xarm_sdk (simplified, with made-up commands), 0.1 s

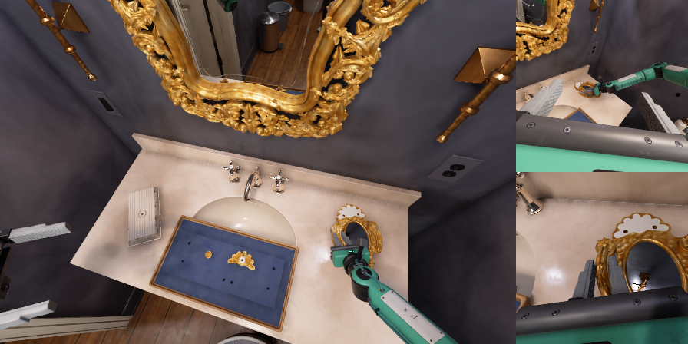R 584 -511 64, 80 -1 -59, -2 -100 -1, 20. L 480 63 594, 17 -96 -22, -97 -20 13, 110. Camera 381 -262 947, 50 1 -86, -12 -99 -8
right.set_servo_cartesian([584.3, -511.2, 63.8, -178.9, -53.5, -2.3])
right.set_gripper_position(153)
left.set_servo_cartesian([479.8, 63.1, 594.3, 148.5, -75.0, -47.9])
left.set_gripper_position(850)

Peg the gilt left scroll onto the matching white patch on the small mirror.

right.set_servo_cartesian([585.5, -512.2, 55.4, -178.8, -53.5, -2.3])
right.set_gripper_position(2)
left.set_servo_cartesian([479.9, 63.2, 594.2, 148.5, -75.1, -47.9])
